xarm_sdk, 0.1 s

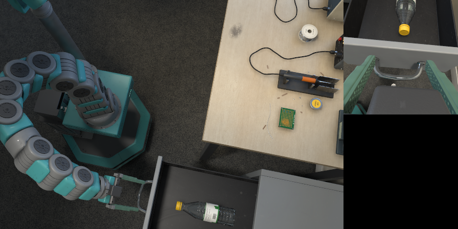R 322 -323 697, 71 0 -71, 0 -100 0, 80. Camera 447 -301 1803, -6 24 -97, 98 20 -1
arm.set_servo_cartesian([321.6, -322.7, 696.7, 179.7, -45.0, 0.2])
arm.set_gripper_position(850)

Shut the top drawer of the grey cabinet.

arm.set_servo_cartesian([320.4, -322.7, 666.9, 180.1, -44.5, 0.1])
